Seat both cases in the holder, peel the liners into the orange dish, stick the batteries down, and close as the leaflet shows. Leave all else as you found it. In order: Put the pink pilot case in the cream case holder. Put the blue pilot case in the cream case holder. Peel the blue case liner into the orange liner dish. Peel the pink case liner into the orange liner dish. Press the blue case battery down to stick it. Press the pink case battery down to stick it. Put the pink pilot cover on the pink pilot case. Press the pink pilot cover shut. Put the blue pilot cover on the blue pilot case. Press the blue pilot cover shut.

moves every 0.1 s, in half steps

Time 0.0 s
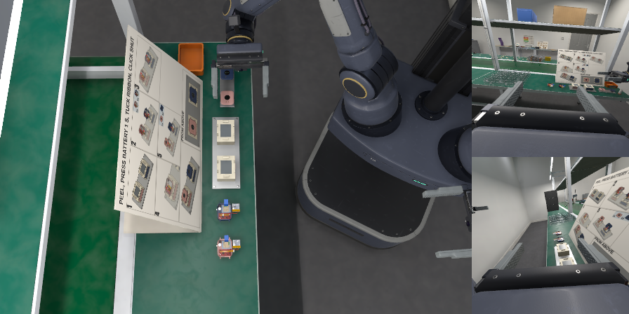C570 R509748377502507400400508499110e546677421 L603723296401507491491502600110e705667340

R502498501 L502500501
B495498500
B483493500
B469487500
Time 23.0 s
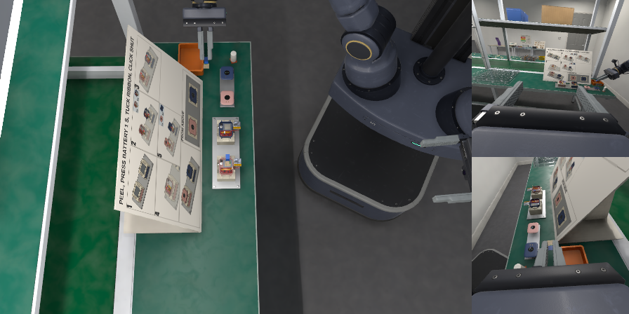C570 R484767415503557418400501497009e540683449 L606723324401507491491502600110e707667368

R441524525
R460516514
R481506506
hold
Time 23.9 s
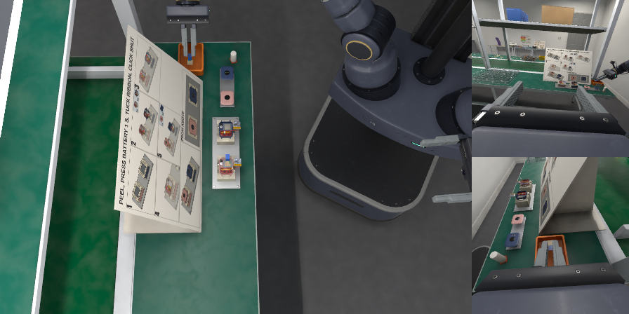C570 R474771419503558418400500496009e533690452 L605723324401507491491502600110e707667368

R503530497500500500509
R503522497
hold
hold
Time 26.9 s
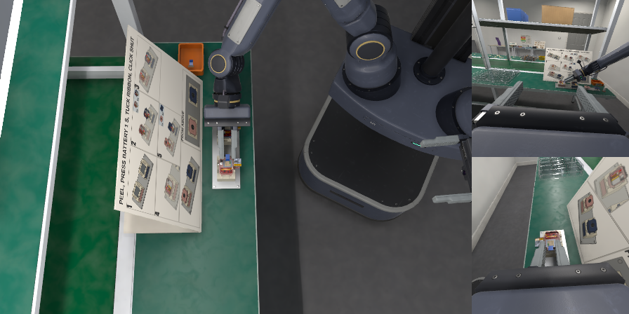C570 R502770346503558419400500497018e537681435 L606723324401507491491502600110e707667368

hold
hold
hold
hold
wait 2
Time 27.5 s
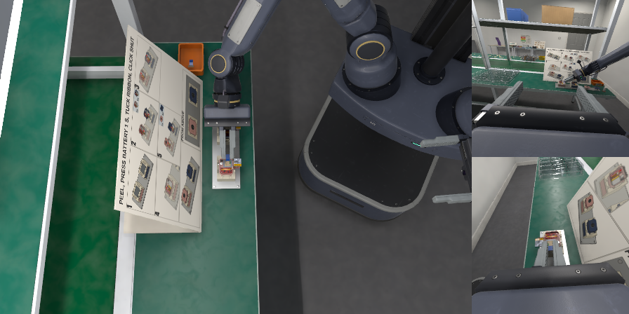C570 R502770346503558419400500496009e537681435 L606723324401507491491502600110e707667368

R501500503500500500497
R501502503
hold
R502498501
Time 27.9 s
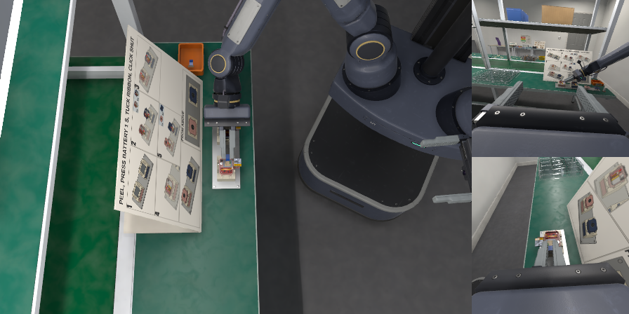C570 R502770346503558418400500496009e537681435 L606723324401507491491502600110e707667368

R502494501500502500500
R502490501
R502480501
R501470503
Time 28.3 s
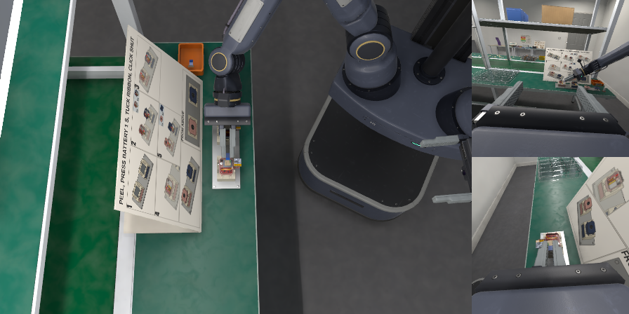C570 R502768346502558418400500497009e538680435 L605723324401507491491502600110e707667368

R498470518
R500474534500498500500
R498482537
R499492529
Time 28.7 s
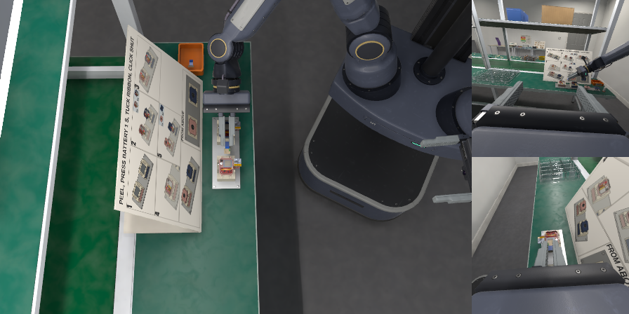C570 R501763352503558418400500497009e544676436 L606723324401507491491502600110e707667368

R501498515
hold
hold
R498500525
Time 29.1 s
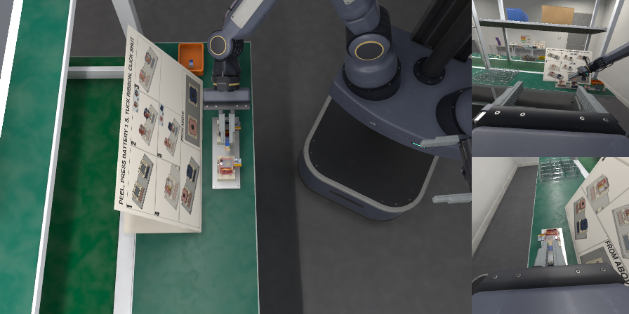C570 R501763354503558418400500496009e545675436 L606723324401507491491502600110e707667368

R495500553
R494500578
R492502596
R488504601
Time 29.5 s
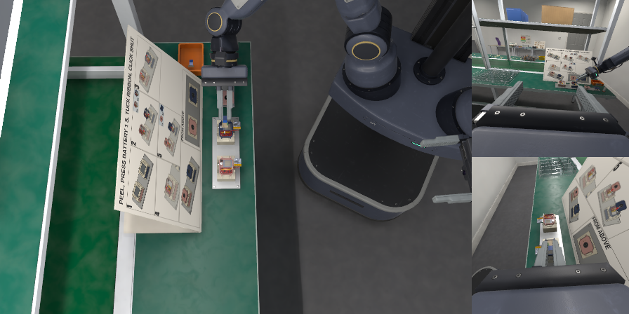C570 R499764372502558418400500497009e549674438 L606723324401507491491502600110e707667368

R481504603
R478502602
R476502601e491510522
R476502601
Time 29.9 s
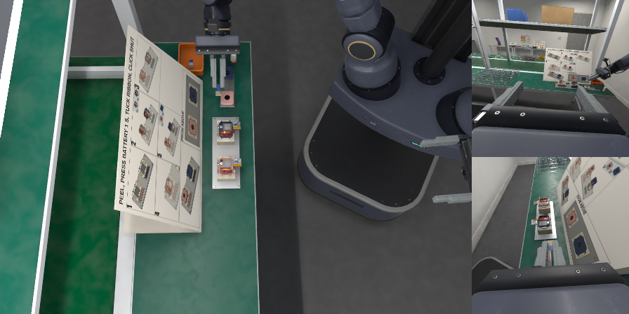C570 R494764395503558418400500497009e548675442 L606723324401507491491502600110e707667368

R476504601
R466508598
R454514590
R443522578
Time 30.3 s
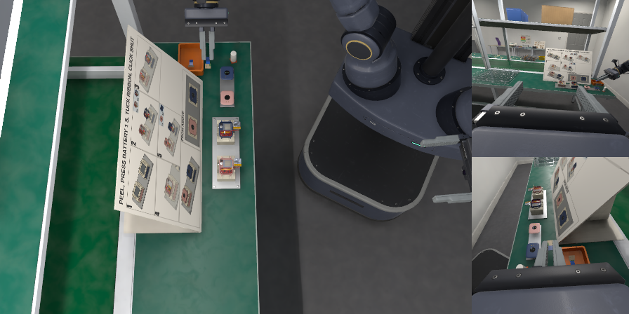C570 R487766413503558418400500496009e542680448 L606723324401507491491502600110e707667368

R434526567
R445522545
R463516530
R483506513
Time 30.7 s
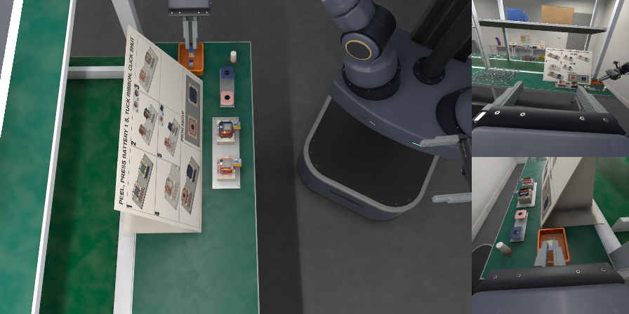C570 R475771425503558418400500496009e533691453 L605723324401507491491502600110e707667368

hold
R500498500
hold
hold
R503514499500502500509
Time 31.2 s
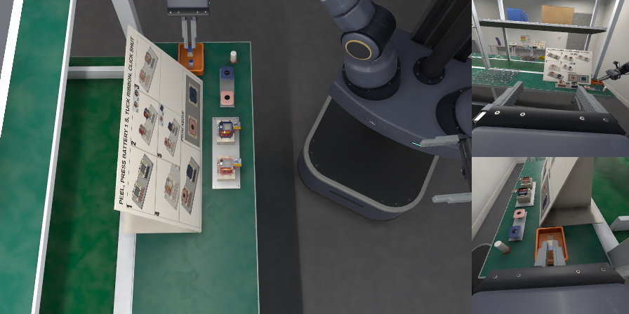C570 R474772425503558418400500496009e532691453 L605723324401507491491502600110e707667368

R503528499
R502520501
R502506501
hold
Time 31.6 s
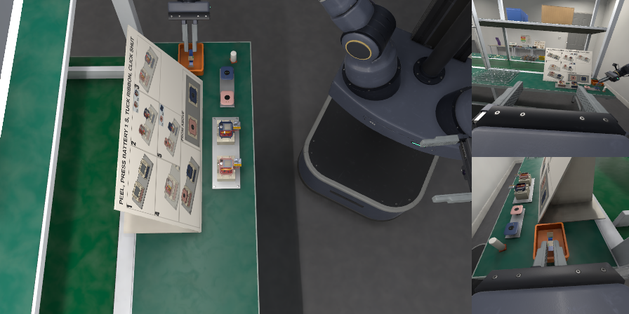C570 R474776425502558418400500497018e531693454 L605723324401507491491502600110e707667368

R503496499
R503480499
R502466501
R502462501
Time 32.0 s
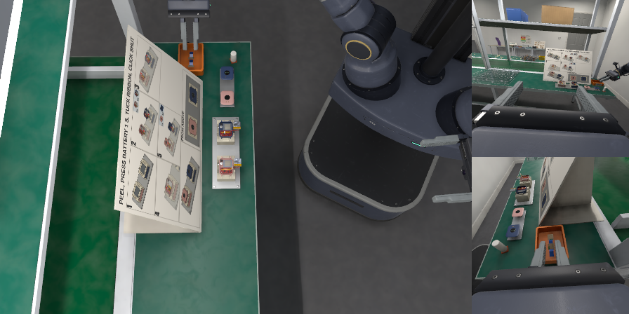C570 R474773425502558418400500497018e532691453 L605723324401507491491502600110e707667368

R502466501
R501480498
hold
R502498501
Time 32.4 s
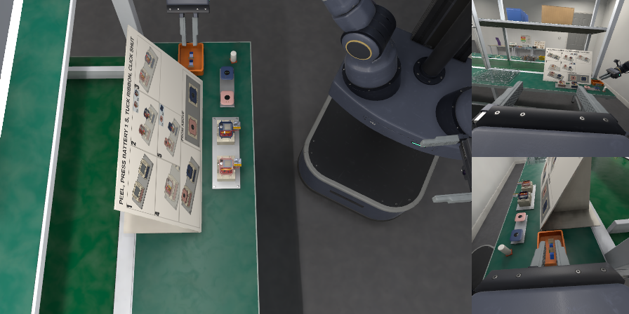C570 R474768425502558418400500497018e534690452 L605723324401507491491502600110e707667368

hold
R504498499499500502482
R519496487499504502500
R538492474500508500500
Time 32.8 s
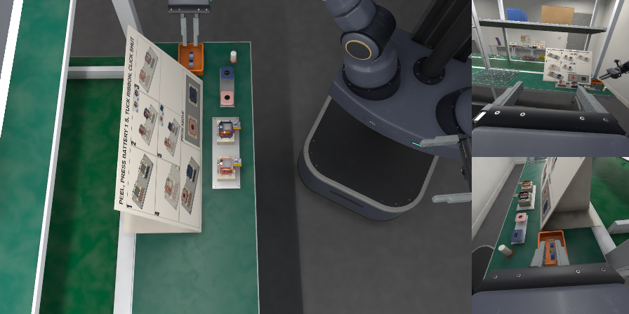C570 R476768424501557418400499498018e535688452 L605723324401507491491502600110e707667368

R560488463500512500500
R575488451500516500500
R579490444500520500500
R577494439500520500500
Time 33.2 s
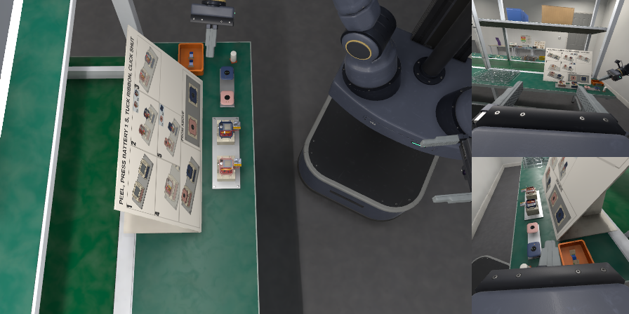C570 R488766415493557418400499509000e547676445 L606723324401507491491502600110e707667368

R571500430500518500500
R564506424500518500500
R561510421500518500500
R557514422498518499500
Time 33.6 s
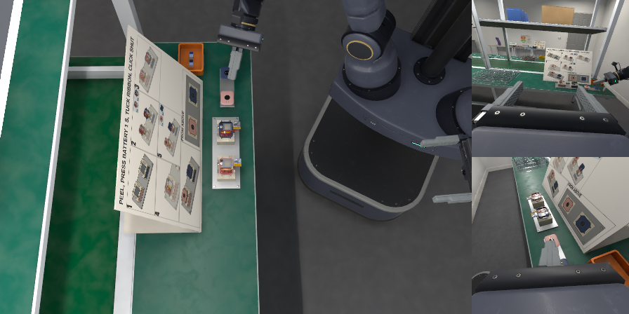C570 R505767397479557421403499525000e559668438 L606723324401507491491502600110e707667368

R554516419498518499500
R547520419500518500500
R532528426500518500500
R515536435500516500500
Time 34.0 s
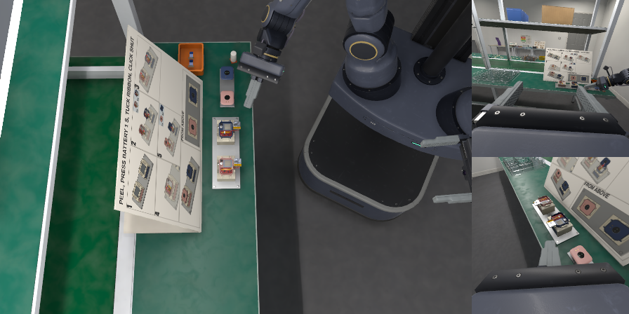C570 R514772380468557424408499538000e561667437 L606723324401507491491502600110e707667368

R498532449501512498500
R484522463501508498500e452524512
R478510478
R479502487
